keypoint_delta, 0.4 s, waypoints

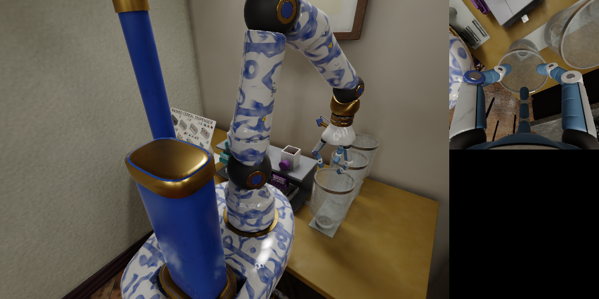R 317 449 596, 0 100 0, 97 0 -23, 50, tips 0 -33 147, 28 16 147, -28 16 146. Base. Camera 716, -4 52 85, 100 8 0

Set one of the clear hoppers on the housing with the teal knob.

R500509487484500503517500495t500489500i510506500m490505501 B500500500
